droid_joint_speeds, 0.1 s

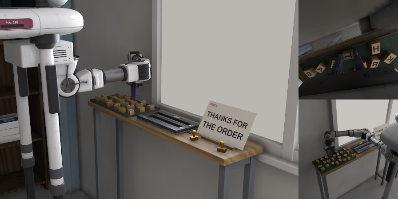R joints 10 92 -90 75 92 -91 71, 785 286 33, 0 0 -100, -11 -99 0, 31. Torso joints 683. Base. Camera -407 -1441 564, 58 77 -25, 80 -60 0

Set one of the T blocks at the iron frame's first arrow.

[0.00, 0.05, 0.05, 0.00, 0.03, -0.06, 0.00, 1.00, 0.000, 0.000, 0.000, 0.00]
